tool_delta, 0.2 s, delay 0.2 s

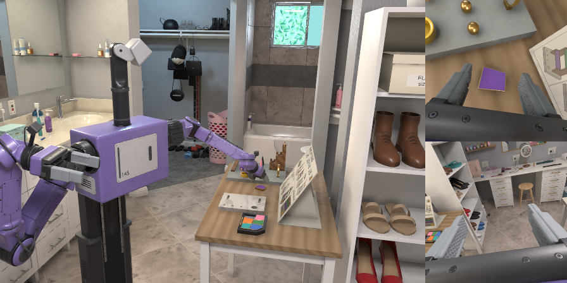R -314 327 856, 98 18 -7, -8 2 -100, 94. L 273 746 1833, 43 72 54, 79 -1 -62, 72. Base. Camera 809, 0 28 96, 100 -1 0

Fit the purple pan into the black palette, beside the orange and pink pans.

R500500500 L492499523501499501500 B500500500
